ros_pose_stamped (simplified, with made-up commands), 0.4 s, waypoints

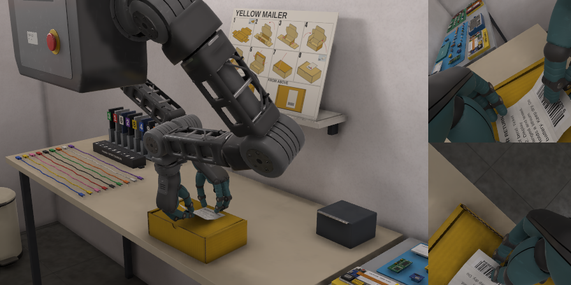R 258 -13 866, 73 12 -68, -67 -9 -74, 0, tips 13 43 124, 22 53 125, 3 52 125, -10 43 56. L 339 -5 856, 0 0 -100, -17 98 0, 36, tips 15 -22 124, 24 -72 125, 6 -73 125, -10 -40 66. Base. Camera -525 -1048 1440, 62 73 -29, 76 -65 -1
right_pose: {position: {x: 0.2585, y: -0.0134, z: 0.8658}, orientation: {x: -0.692, y: 0.598, z: -0.260, w: 0.308}}
right_gripper: {position: 0.0000}
right_thumb: {thumb_x: 0.0134, thumb_y: 0.0433, thumb_z: 0.1239}
right_index: {index_x: 0.0221, index_y: 0.0533, index_z: 0.1254}
right_middle: {middle_x: 0.0028, middle_y: 0.0525, middle_z: 0.1246}
right_ring: {ring_x: -0.0102, ring_y: 0.0433, ring_z: 0.0558}
left_pose: {position: {x: 0.3388, y: -0.0046, z: 0.8560}, orientation: {x: 0.087, y: -0.996, z: -0.002, w: 0.001}}
left_gripper: {position: 0.0360}
left_thumb: {thumb_x: 0.0151, thumb_y: -0.0216, thumb_z: 0.1242}
left_index: {index_x: 0.0236, index_y: -0.0723, index_z: 0.1252}
left_middle: {middle_x: 0.0059, middle_y: -0.0729, middle_z: 0.1253}
left_ring: {ring_x: -0.0100, ring_y: -0.0402, ring_z: 0.0660}
base: {forward: 0.0000, left: 0.0000, turn_left: 0.000}

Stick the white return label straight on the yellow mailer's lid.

right_pose: {position: {x: 0.2588, y: -0.0139, z: 0.8663}, orientation: {x: -0.693, y: 0.598, z: -0.260, w: 0.308}}
right_thumb: {thumb_x: 0.0134, thumb_y: 0.0503, thumb_z: 0.1214}
right_index: {index_x: 0.0216, index_y: 0.0497, index_z: 0.1239}
right_middle: {middle_x: 0.0038, middle_y: 0.0490, middle_z: 0.1231}
right_ring: {ring_x: -0.0102, ring_y: 0.0434, ring_z: 0.0559}
left_pose: {position: {x: 0.3387, y: -0.0045, z: 0.8398}, orientation: {x: 0.087, y: -0.996, z: -0.002, w: 0.001}}
left_gripper: {position: 0.0363}
left_thumb: {thumb_x: 0.0152, thumb_y: -0.0213, thumb_z: 0.1242}
left_index: {index_x: 0.0236, index_y: -0.0725, index_z: 0.1252}
left_ring: {ring_x: -0.0100, ring_y: -0.0406, ring_z: 0.0660}
base: {forward: 0.0000, left: -0.0001, turn_left: 0.000}
